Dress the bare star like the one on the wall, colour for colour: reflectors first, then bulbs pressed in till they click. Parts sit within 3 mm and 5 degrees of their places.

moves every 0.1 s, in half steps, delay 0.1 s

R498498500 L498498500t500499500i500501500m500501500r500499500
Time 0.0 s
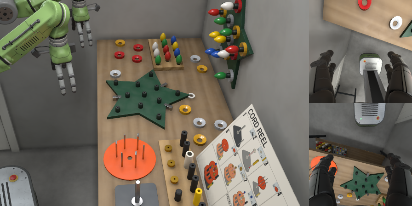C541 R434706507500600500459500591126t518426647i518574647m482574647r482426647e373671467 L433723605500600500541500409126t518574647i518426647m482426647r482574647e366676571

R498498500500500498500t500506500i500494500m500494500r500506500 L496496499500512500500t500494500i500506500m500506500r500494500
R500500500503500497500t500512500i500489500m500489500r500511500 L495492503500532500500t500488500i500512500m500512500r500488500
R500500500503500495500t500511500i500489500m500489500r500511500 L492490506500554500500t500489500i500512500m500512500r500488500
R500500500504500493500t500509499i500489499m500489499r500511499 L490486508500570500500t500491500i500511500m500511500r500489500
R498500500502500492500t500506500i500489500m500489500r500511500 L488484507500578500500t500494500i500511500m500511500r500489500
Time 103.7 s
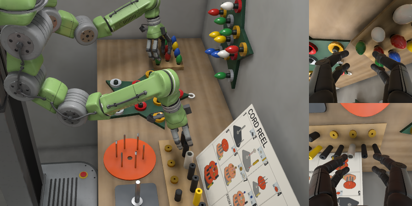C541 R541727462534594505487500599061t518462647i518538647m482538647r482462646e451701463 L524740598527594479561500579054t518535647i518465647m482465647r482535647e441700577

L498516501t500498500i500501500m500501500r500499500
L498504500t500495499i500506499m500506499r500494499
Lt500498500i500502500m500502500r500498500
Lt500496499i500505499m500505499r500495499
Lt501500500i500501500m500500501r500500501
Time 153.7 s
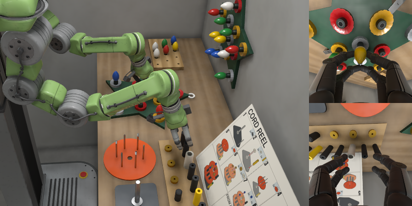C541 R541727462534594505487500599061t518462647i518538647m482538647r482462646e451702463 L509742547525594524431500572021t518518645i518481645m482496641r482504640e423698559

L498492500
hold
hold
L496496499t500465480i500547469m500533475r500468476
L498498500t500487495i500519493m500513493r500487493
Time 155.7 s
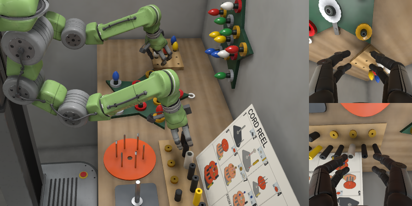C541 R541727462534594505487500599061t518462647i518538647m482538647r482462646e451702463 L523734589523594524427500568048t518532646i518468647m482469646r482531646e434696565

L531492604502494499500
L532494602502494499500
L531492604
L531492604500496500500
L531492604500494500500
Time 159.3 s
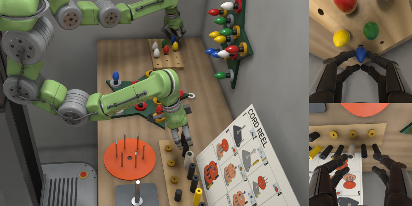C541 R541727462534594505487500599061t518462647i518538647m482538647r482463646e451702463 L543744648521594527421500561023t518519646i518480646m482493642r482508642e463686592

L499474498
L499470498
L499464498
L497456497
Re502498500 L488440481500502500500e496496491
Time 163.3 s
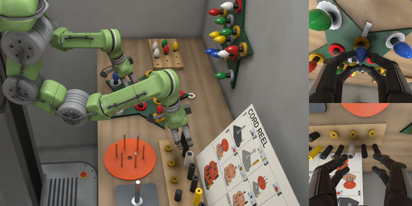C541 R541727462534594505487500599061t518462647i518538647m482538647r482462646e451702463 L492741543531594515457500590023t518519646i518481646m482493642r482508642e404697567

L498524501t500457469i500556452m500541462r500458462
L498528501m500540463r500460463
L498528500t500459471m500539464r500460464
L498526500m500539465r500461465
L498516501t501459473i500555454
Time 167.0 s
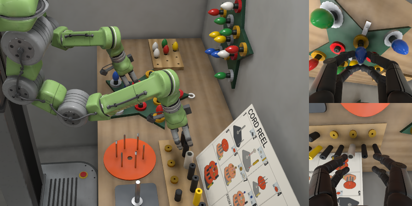C541 R541727462534594505487500599061t518462647i518538647m482538647r482462646e451702463 L492739543531594515457500590023t518520646i518481646m482493642r482507642e405696566

L498514501i503513495
Li503514495m500501500r500500501
Li503514495
Li503514496
L498500500t500485494i503520492m500506497r500493496
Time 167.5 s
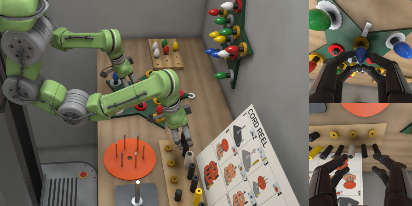C541 R541727462534594505487500599061t518462647i518538647m482538647r482462646e451702463 L492741543531594515456500590023t518519646i518481646m482493642r482508643e404697567

L500510500t500472486i503538479m500524485r500475484
L500520500t500459473i502553458m500539467r500461466
L498526501t501457469i502556453m500540463r500459463
L498532501t501458470i502555453
L500532500t501459472m500539465r500460464
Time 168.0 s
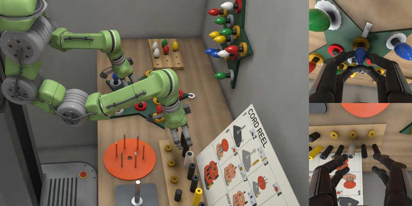C541 R541726462534594505487500599061t518462647i518538647m482538647r482462646e451702463 L492742543532594515456501590020t517517644i518481645m482496640r482505641e404698566

Li500556454
L498520501i500555455
L498510501
L498510501
L498510501
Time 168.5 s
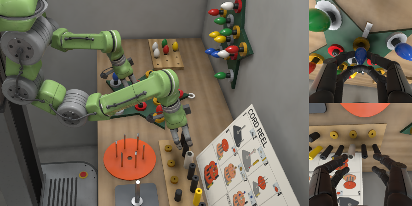C541 R541727462534594505487500599061t518462647i518538647m482538647r482462646e451702463 L492742543531594515457500590020t518518644i518482644m482496640r482505641e405698566

hold
hold
L498502501
L498494501
L498492501
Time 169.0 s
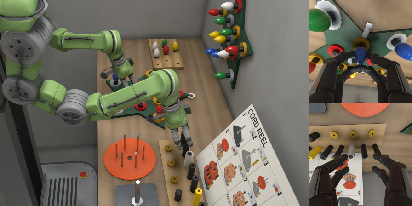C541 R541727462534594505487500599061t518462647i518538647m482538647r482463646e451702463 L492742543531594515457500590020t518518644i518482645m482496640r482505641e405698566

hold
hold
L498496501t500467482i500546469m500532476r500467475
L498500501t500488495i500519493m500513493r500487493
Lt500501500i500500501m500500501r500500501
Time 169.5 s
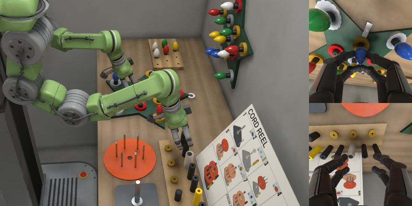C541 R541727462534594505487500599061t518462647i518538647m482538647r482462646e451702463 L492742543531594515457500590020t518518644i518482645m482496640r482505641e404698567

Lt500501500i500499500m500499500r500501500
L498500501t500502500i500499500m500499500r500501500
L500494502i500499499m500499499r500501499
L502474509t500506500i500496500m500493501r500507501
L510452521t500512501i500489500m500481503r500519503
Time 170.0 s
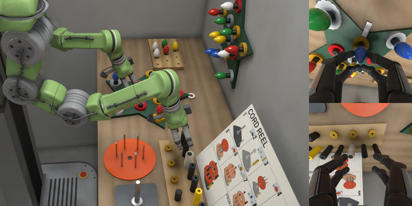C541 R542727462534594505487500599061t518462647i518538647m482538647r482462646e451702463 L492741543531594515457500590027t518521644i518478646m482493641r482508642e404697566

L525446545t501510502i500488501m500479505r500520504
L539454571i500493501m500482504r500517503
L550470587r500510502
L552484594m500495501
L554494597m500497500
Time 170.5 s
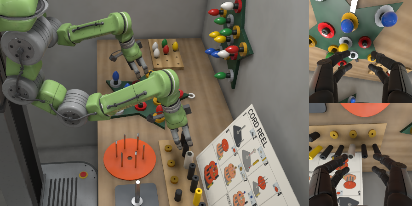C541 R541727462534594505487500599061t518462647i518538647m482538647r482462646e451702463 L500731556531594514457500590049t519532646i518468647m482471646r482529646e409695564

L554498597m500498500
L554500595r500501500
L554500595
L554500595
L554500595
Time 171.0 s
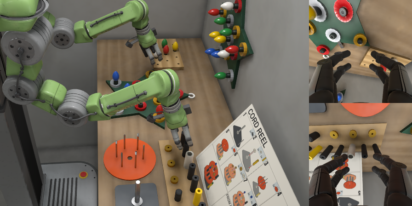C541 R541727462534594505487500599061t518462647i518538647m482538647r482462646e451702463 L516730584530594514457500590048t519532646i518468647m482468646r482532647e422696564

L554502597
L554502597
L554500595
L554500593
L556500593
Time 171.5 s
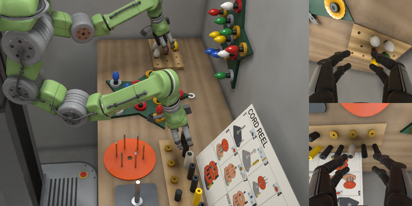C541 R541727462534594505487500599061t518462647i518538647m482538647r482462646e451702463 L530731608530594514457500590048t519532646i518468647m482468646r482532647e439694572

L554502593
L553504590
L549510579
L539516552
L523522524
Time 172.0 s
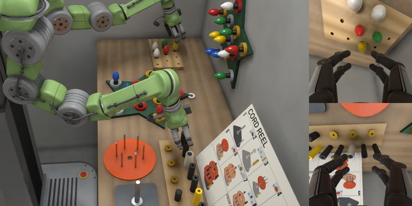C541 R541727462534594505487500599061t518462647i518538647m482538647r482462646e451702463 L542732629530594514457501590048t519532646i518468647m482468646r482532647e456687585

L509518504
hold
hold
hold
hold
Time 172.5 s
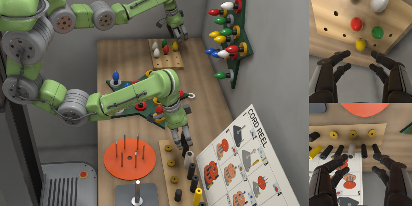C541 R541727462534594505487500599061t518462647i518538647m482538647r482462646e451702463 L545735633531594515457500590048t519532646i518468647m482468646r482532647e458687588

hold
hold
L499498498
hold
L499498498
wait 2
L498524500t500495500i500506500m500505500r500494500
L498548500t500489500i500512500m500511500r500489500
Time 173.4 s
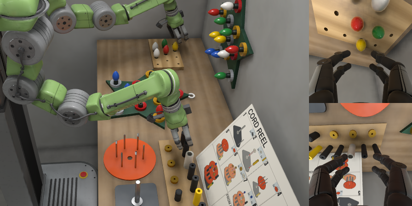C541 R541727462534594505487500599061t518462647i518538647m482538647r482462646e451702463 L546736632531594515456500590048t519532646i518468647m482468646r482532647e458687587

L496550499t500488500i500512500m500512500r500488500
L498532500i500508500m500508500r500492500
L499516498t500497499i500506498m500506498r500494498
Lt500494498i500511496m500510497r500490497
Lt500491497i500515495m500512496r500487496
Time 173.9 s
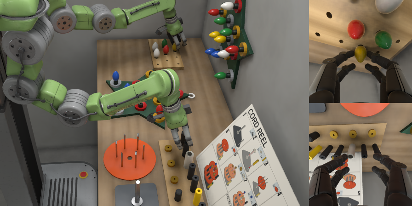C541 R541727462534594505487500599061t518462647i518538647m482538647r482462646e451702463 L546745632531594515457500590026t519521646i518479647m482481646r482519646e458690587

L498498500i500513496r500490497
L498494500t500490497i500513496m500506498r500494498
L498488500
L498482500
L498478500
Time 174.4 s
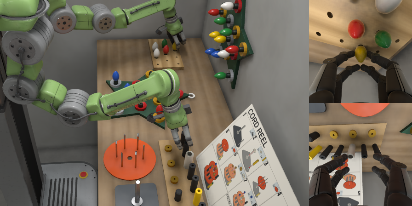C541 R541727462534594505487500599061t518462647i518538647m482538647r482462646e451702463 L546744632531594515456500590024t519520646i518480646m482492642r482508642e458690587

L498474500
L498470500
L498464500
L495460495
L485450476
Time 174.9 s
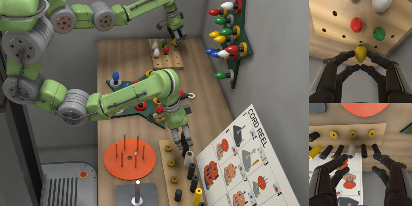C541 R541727462534594505487500599061t518462647i518538647m482538647r482462646e451702463 L546737633531594515456500590024t519520646i518480646m482492642r482508642e458688587

L472448454
L457462430
L446480416
L442496406
L442502406
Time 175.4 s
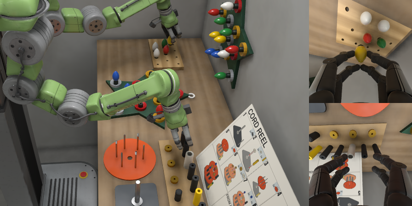C541 R541727462534594505487500599061t518462647i518538647m482538647r482463646e451702463 L537728618532594515456500590024t519520646i518480646m482492642r482508642e450689580

L442508406
L441508408
L441508408
L441508408
L442508406
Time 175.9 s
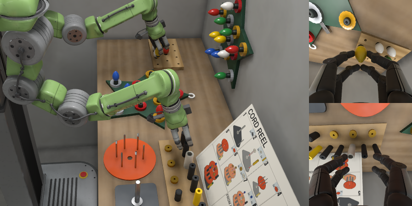C541 R541727462534594505487500599061t518462647i518538647m482538647r482463646e451702463 L522729594532594515456500590024t519520646i518480646m482492642r482508642e433694568

L442508406
L441510408
L443510409
L444514413
L451516421
